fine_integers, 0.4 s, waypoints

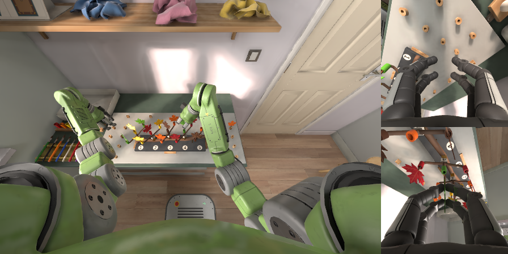R 486 40 1090, 20 34 -92, -87 50 0, 0, tips 18 -5 146, 18 8 146, -18 8 147, -18 -5 147. L 549 497 983, 12 -17 -98, 81 59 0, 27, tips 19 21 147, 18 -22 147, -18 -21 147, -18 21 147. Base. Head 0 57. Camera 104 3 1633, 54 0 -84, 0 -100 0
48642,3991,108999,-13856,24015,2855,0,1822,-530,14608,1842,774,14592,-1842,766,14652,-1842,-510,14672,54906,49676,98312,13446,26291,-1390,2707,1857,2130,14672,1842,-2177,14669,-1842,-2109,14709,-1842,2141,14703,0,0,0,3,9954

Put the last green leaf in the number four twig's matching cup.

48663,3935,108625,-13856,24003,2882,0,1822,-33,14368,1842,-22,14288,-1842,-237,14234,-1842,506,14268,54875,49632,98354,13452,26298,-1365,2738,1859,2114,14670,1842,-2179,14666,-1842,-2118,14704,-1842,2151,14698,-4,-3,0,-14,9956
